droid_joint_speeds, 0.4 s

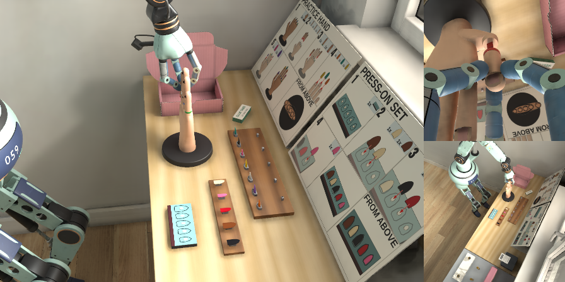R joints -20 19 113 -9 27 -25, 449 162 172, 21 6 -98, 61 77 17, 15, tips 0 -15 146, 13 8 146, -14 8 145. Torso joints 228. Camera 586 -786 747, -5 78 -62, 100 8 2

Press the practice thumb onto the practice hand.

[0.01, 0.03, 0.00, -0.01, -0.03, 0.00, 1.00, 0.000, 0.000, 0.000, 0.000, 0.000, 0.000, 0.000, 0.000, 0.000, 0.000]
